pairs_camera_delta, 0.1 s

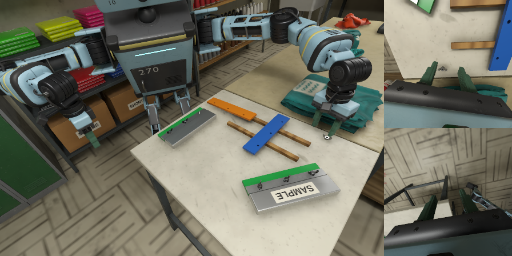R -345 40 676, 11 74 66, -68 -43 59, 55. L 454 -1 676, 11 74 66, -47 -55 69, 50. Base. Camera 566, -11 -74 -67

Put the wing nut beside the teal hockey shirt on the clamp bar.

R: position x=+0 y=+0 z=+0 | L: position x=+22 y=+18 z=+11 rotation rx=-1.4 ry=-7.4 rz=-7.3 | base forward=+0 left=+0 turn_left=+0.0
